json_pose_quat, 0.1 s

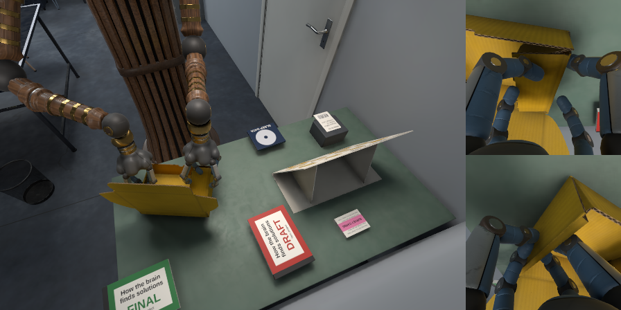R 623 -186 45, 35 0 -94, 63 74 23, 9, tips 0 -21 170, -1 3 173, -13 7 169, -18 -16 170. L 695 27 85, 25 -16 -95, -42 87 -26, 81, tips 0 58 180, 27 14 166, 29 -43 177, -48 0 179. Base. Camera 1153 -17 849, -55 21 -81, 38 92 -2
{"right": {"position": [0.623, -0.186, 0.045], "rotation": [0.164, 0.353, 0.919, 0.064], "gripper": 0.009, "thumb": [0.000, -0.021, 0.170], "index": [-0.001, 0.003, 0.173], "middle": [-0.013, 0.007, 0.169], "ring": [-0.018, -0.016, 0.170]}, "left": {"position": [0.695, 0.027, 0.085], "rotation": [0.106, -0.229, 0.961, -0.111], "gripper": 0.081, "thumb": [0.000, 0.058, 0.180], "index": [0.027, 0.014, 0.166], "middle": [0.029, -0.043, 0.177], "ring": [-0.048, 0.000, 0.179]}, "base": [0.000, 0.000, 0.000]}

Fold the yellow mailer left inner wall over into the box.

{"right": {"position": [0.621, -0.180, 0.041], "rotation": [0.159, 0.354, 0.919, 0.069], "gripper": 0.000, "thumb": [0.000, -0.011, 0.165], "index": [-0.032, 0.000, 0.145], "middle": [0.000, -0.017, 0.152], "ring": [0.007, 0.000, 0.155]}, "left": {"position": [0.708, 0.028, 0.075], "rotation": [0.090, -0.273, 0.932, -0.221], "gripper": 0.066, "thumb": [0.000, 0.044, 0.178], "index": [0.094, -0.031, 0.175], "middle": [-0.024, -0.010, 0.158], "ring": [-0.048, 0.001, 0.179]}}
